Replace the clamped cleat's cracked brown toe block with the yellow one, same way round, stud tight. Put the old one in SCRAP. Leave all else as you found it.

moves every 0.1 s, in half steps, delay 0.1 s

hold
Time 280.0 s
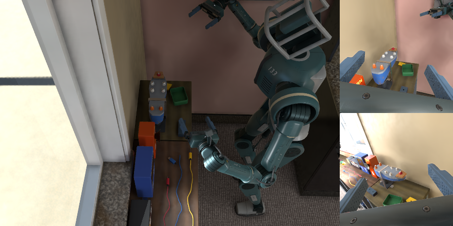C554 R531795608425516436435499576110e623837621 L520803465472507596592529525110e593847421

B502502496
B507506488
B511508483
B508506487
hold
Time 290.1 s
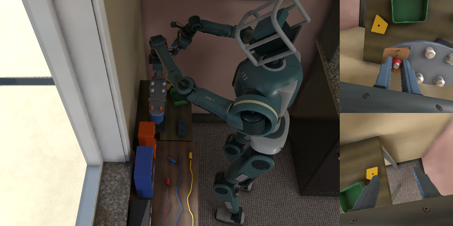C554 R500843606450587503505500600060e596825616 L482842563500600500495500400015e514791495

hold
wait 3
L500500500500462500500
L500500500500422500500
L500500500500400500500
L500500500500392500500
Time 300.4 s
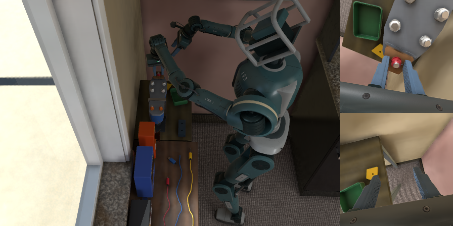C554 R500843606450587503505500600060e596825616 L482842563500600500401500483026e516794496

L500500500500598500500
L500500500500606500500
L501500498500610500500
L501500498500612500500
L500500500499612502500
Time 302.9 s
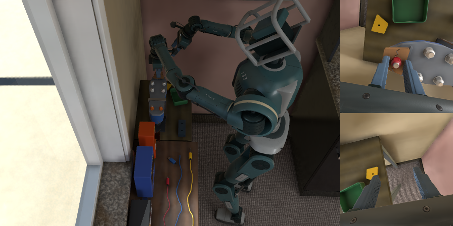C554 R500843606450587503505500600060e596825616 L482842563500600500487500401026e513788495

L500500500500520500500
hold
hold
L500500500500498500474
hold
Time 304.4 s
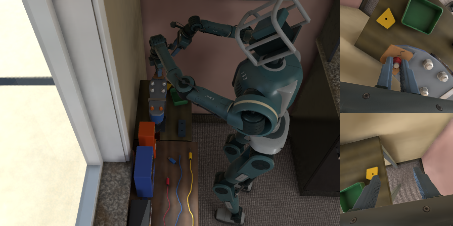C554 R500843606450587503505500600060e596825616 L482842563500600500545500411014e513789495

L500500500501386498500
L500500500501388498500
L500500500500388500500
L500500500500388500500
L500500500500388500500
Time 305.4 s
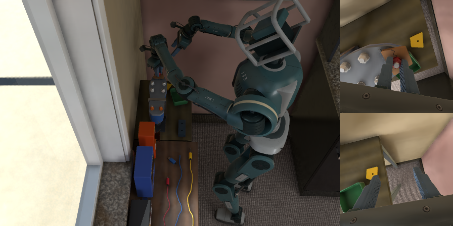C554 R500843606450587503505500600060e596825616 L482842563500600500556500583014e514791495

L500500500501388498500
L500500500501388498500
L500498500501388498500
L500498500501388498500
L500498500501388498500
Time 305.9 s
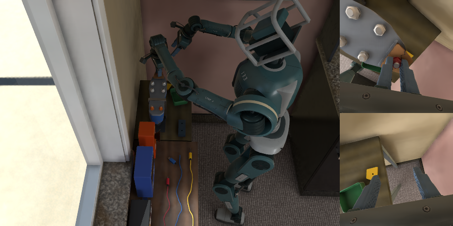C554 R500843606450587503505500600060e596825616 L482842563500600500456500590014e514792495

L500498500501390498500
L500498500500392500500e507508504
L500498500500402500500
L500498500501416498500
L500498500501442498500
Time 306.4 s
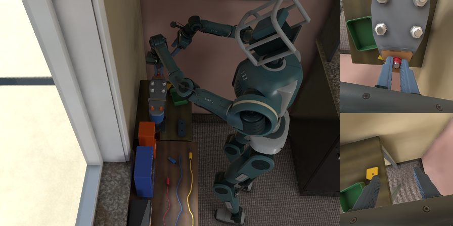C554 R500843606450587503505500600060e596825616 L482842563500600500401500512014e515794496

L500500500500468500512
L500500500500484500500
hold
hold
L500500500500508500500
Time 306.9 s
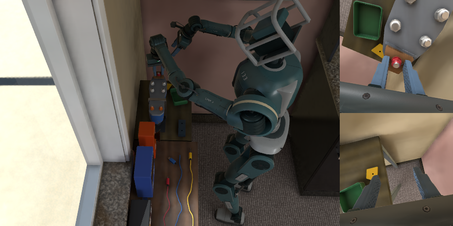C554 R500843606450587503505500600060e596825616 L482842563500600500402500481026e515794496

L500500500500538500500
L500500500500574500500
L500500500500596500500
L500498500500608500500
L501500498500612500500
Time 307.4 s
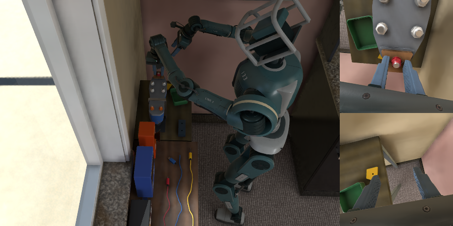C554 R500843606450587503505500600060e596825616 L482842563500600500404500528026e515793496

L500500500499612502500
L500500500499612502500
L500500500500612500500
L500500500500612500500
L500500500500612500500
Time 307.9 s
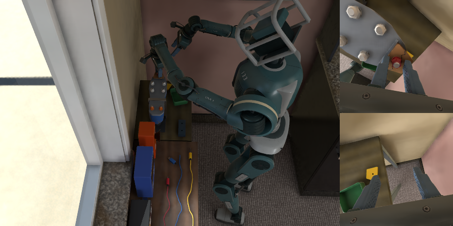C554 R500843606450587503505500600060e596825616 L482842563500600500475500597026e514792495

L500500500500612500500e501502498
L500500500500612500500
L502500501499610502500
L500500500499612502500
L500500500500612500500
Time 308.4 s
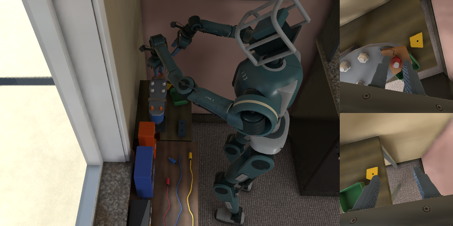C554 R500843606450587503505500600060e596825616 L482842563500600499571501570026e514791495

L498500499500612500500
L499498502500612500500
L500500500500612500500
L500500500500612500500
L498500499500612500500
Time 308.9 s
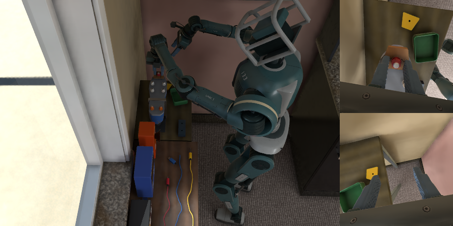C554 R500843606450587503505500600060e596825616 L482841563500600500597500474026e513789495

L500500500500612500500
L500500500500612500500
L500500500500612500500
L500500500500610500500
L500500500500604500500
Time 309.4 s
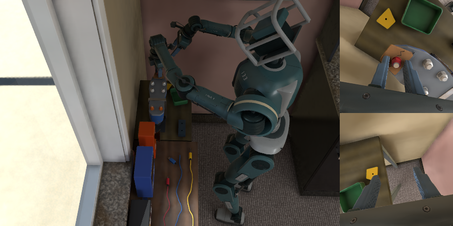C554 R500843606450587503505500600060e596825616 L482842563500600500526500403026e513788494

L500500500500590500500
L502500501500554500500e502504501
hold
hold
hold
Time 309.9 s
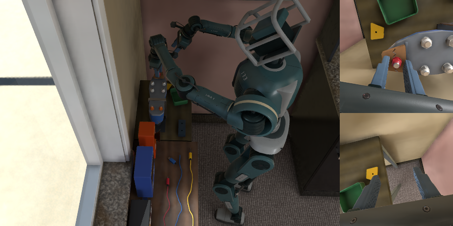C554 R500843606450587503505500600060e596825616 L482842563501600500463500407026e513788495

L500500500500500500474
hold
hold
hold
hold
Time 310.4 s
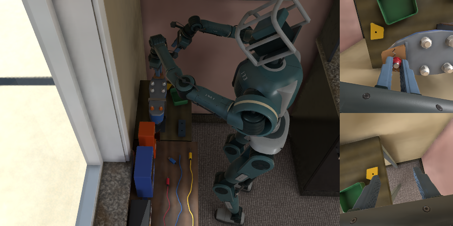C554 R500843606450587503505500600060e596825616 L482842563501600500463500407014e513788495

hold
L500500500500482500500
L500500500500450500500
L500500500500422500500
L500500500500402500500
L500500500500392500500
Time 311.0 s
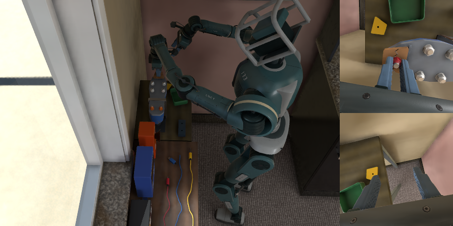C554 R500843606450587503505500600060e596825616 L482842563500600500496500400014e513788494

L500500500500390500500
L500500500500388500500
L500500500500388500500
L500500500500388500500e504510500
L500500500501388498500
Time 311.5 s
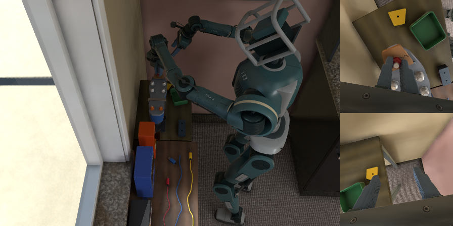C554 R500843606450587503505500600060e596825616 L482842563500600500583500444014e513789495

L500500500501388498500
L500500500501388498500
L500500500500390500500
L500500500500386500500
L500500500501386498500
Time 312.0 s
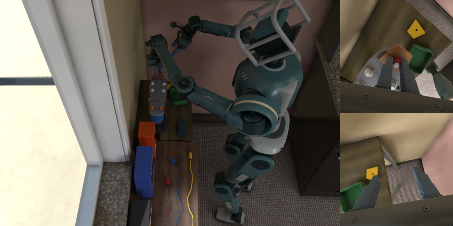C554 R500843606450587503505500600060e596825616 L482841563500600500590500543014e514790495

L500500500501388498500
L500500500500390500500
L500500500500388500500
L500500500501388498500e504512500
L500500500501390498500
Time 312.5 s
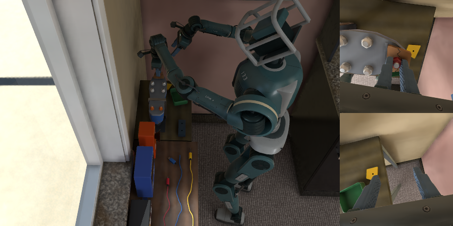C554 R500843606450587503505500600060e596825616 L482841563500600499507501600014e514791495

L502500501500388500500
L502500501500388500500
L502500501501386498500
L500500500501386498500
L500500500500396500500
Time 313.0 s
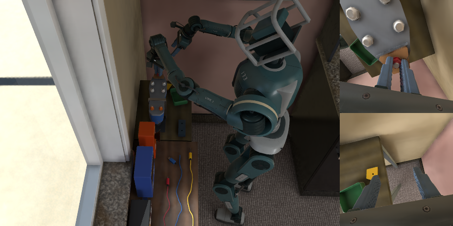C554 R500843606450587503505500600060e596825616 L482841563500600499417501556014e515793496

L500500500500408500500
L500500500503430499500
L500500500502454501500
L500500500500476500512
hold
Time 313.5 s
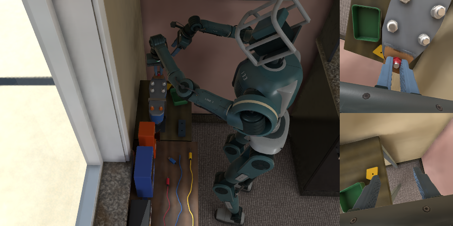C554 R500843606450587503505500600060e596825616 L482841563500600500401500486014e515794496

L500500500500498500500
hold
L500500500500520500500
L500500500500556500500
L499498502500588500500
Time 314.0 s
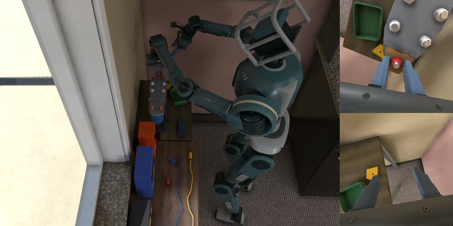C554 R500843606450587503505500600060e596825616 L482841563500600500401500487026e515794496

L500500500500604500500
L500500500500610500500
L500500500499610502500
L500500500501610503500
L500500500500612500500e501502498
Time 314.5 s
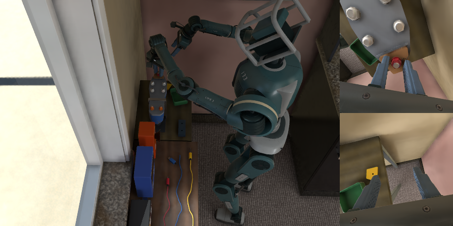C554 R500843606450587503505500600060e596825616 L482841563500600499431501572026e515792496

L500500500500612500500
L502500501500612500500
L500500500499612502500
L498500499499612502500
L500500500500612500500
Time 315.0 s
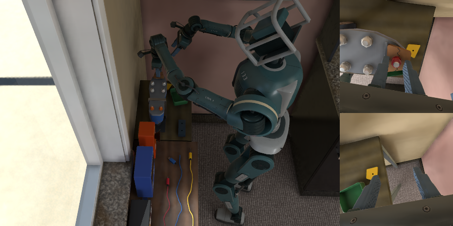C554 R500843606450587503505500600060e596825616 L482841563500600500527500596026e514791495

L500500500500610500500
L500500500500610500500
L498500499500612500500
L498500499500612500500
L500500500500612500500
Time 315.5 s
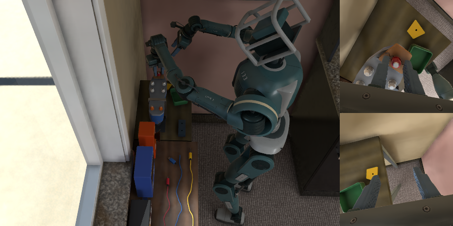C554 R500843606450587503505500600060e596825616 L482841563500600500597500525026e513790495

L502500501499612502500
L500500500499610502500
L500500500500610500500
L500500500500612500500
L499498502500612500500e503502499
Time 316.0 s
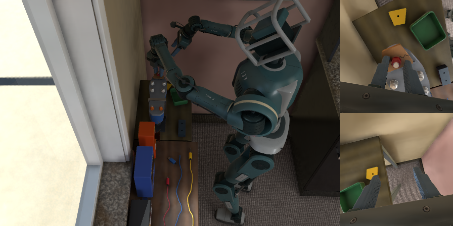C554 R500843606450587503505500600060e596825616 L482841563500600500570500429026e513789494

L500498500500612500500
L502502501500606500500
L500500500499600502500
L500500500500572500500
L500500500500536500500
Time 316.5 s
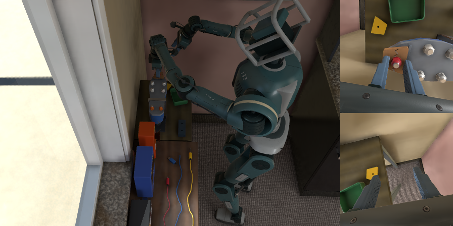C554 R500843606450587503505500600060e596825616 L482841563500600500478500402026e513788494

hold
L500500500
hold
L500500500500500500474
hold
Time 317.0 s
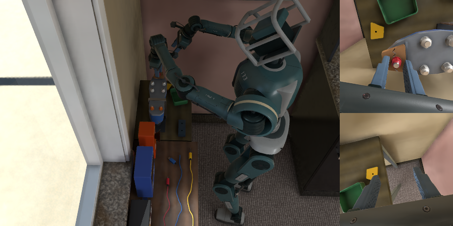C554 R500843606450587503505500600060e596825616 L482841563500600500463500407026e513788494

hold
hold
hold
hold
L500500500500478500500
L500500500500442500500
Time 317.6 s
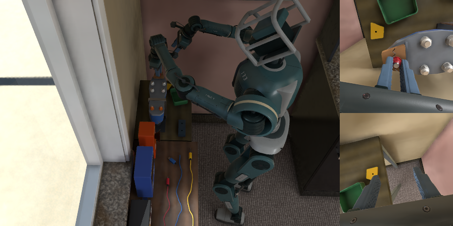C554 R500843606450587503505500600060e596825616 L482841563500600500463500407014e513788494

L500500500500414500500
L500500500501398498500
L500500500501392498500
L500500500501388498500
L500500500501388498500
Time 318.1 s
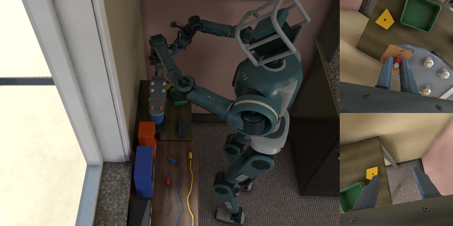C554 R500843606450587503505500600060e596825616 L482841563500600500539500408014e513788494

L500500500501388498500
L500500500500388500500e504510500
L500500500500388500500
L500500500501388498500
L500500500501388498500
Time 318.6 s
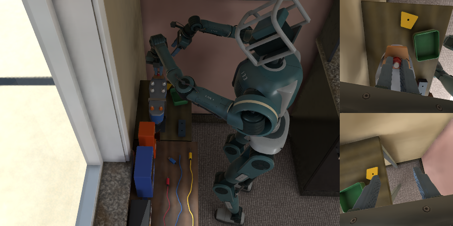C554 R500843606450587503505500600060e596825616 L482841563500600500599500487014e513790495

L500500500500388500500
L500500500500388500500
L500500500501388498500
L500500500501388498500
L500500500501388498500
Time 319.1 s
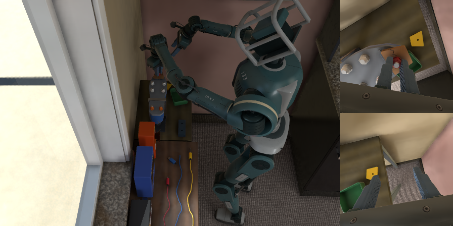C554 R500843606450587503505500600060e596825616 L482841563500600500561500580014e514790495

L500500500500390500500
L500500500500390500500e504508500
L500500500501388498500
L500500500501386498500
L500500500500388500500
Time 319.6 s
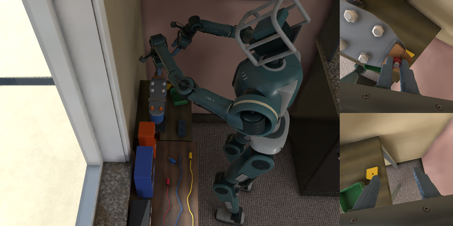C554 R500843606450587503505500600060e596825616 L482841563500600499462501593014e514792496

L500500500500388500500
L500498500501388498500
L500500500501394498500
L500500500500400500500e504510500
L502498501500426500500
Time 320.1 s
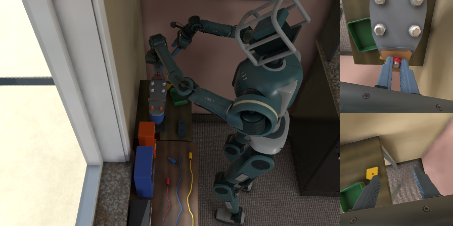C554 R500843606450587503505500600060e596825616 L482841563501600500401501515014e515793496

L500496500500466500500
L500494500500492500500
hold
hold
hold
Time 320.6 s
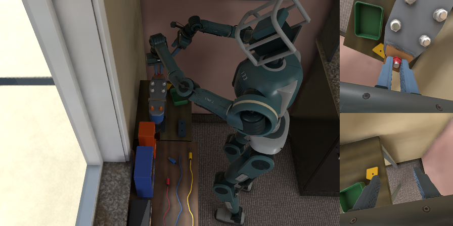C554 R500843606450587503505500600060e596825616 L482840563500600500402500482014e515793496

R497498491 L500490500
R491496477 L499478497
R482490455 L501466491502506501500
R471488434 L500462481503514502500
R467484422 L503472462507530507500
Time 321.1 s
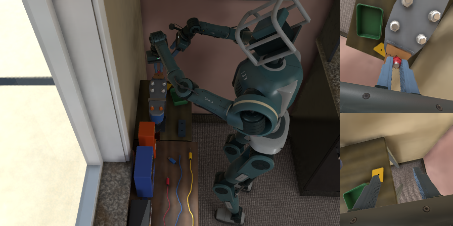C554 R497841599450587503505500600060e592825615 L482835562500600501401500485014e514792495

R466482416 L505488444510542511500
R463480410 L508494424510556514500
R461480409 L510494411510566518500e465550385
R464482412e435486465 L512494403508572522500e474544378
R467486419e442478475 L512492401508574524500
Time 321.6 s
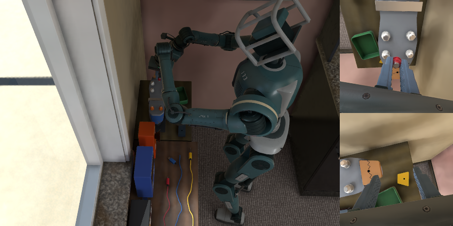C554 R487836575450587503505499600060e574827605 L484831543489599513406486532014e503803471

R475494439e459478483 L511492402506574528500
R486504463e478486493 L509492401504572531500
R494506484e493492500 L510492407502568530500
L510492421500558526500
R500502500 L507494441499544521500
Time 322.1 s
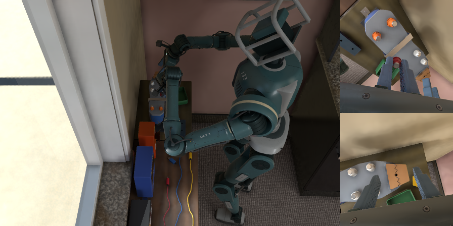C554 R483836564450586503505499600060e565822601 L487829517477593529451463579014e501808436

L504498460499528516500
L501498479499514509500
hold
R499500502498500499500
hold
